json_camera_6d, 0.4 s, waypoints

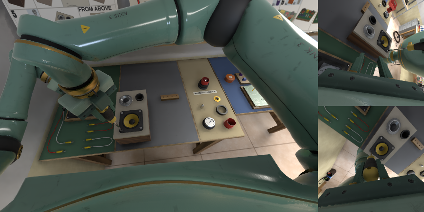R -162 20 362, -1 51 86, 55 -72 43, 31. L -299 -45 503, 72 50 48, 27 43 -86, 40. Base. Head -5 59. Camera 597, 0 -51 -86
{"right": {"position": [-0.162, 0.020, 0.362], "rotation": [-0.836, -0.476, 0.274, 0.549, -0.719, 0.425], "gripper": 0.031}, "left": {"position": [-0.299, -0.045, 0.503], "rotation": [0.639, -0.748, -0.179, 0.267, 0.435, -0.860], "gripper": 0.040}, "base": [0.000, 0.000, 0.000], "head": [-0.085, 1.036]}

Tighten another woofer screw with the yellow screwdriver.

{"right": {"position": [-0.161, 0.020, 0.362], "rotation": [-0.659, -0.649, 0.379, 0.752, -0.569, 0.332], "gripper": 0.001}, "left": {"position": [-0.299, -0.045, 0.504], "rotation": [0.641, -0.745, -0.184, 0.259, 0.435, -0.862], "gripper": 0.040}, "base": [0.000, 0.001, 0.000], "head": [-0.074, 1.032]}
